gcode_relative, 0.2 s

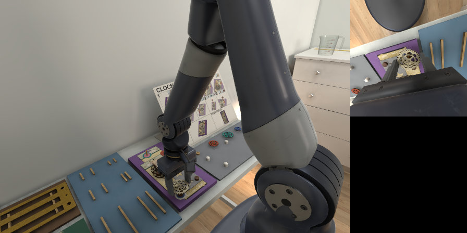R 349 39 63, 0 -1 -100, -1 100 -1, 59. Base. Camera -15 310 537, 71 -54 -46, -63 -77 -7

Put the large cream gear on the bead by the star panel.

G91 G1 X-0.8 Y-0.9 Z-3.4 A0.3 B0.2 C0.0 S49.8
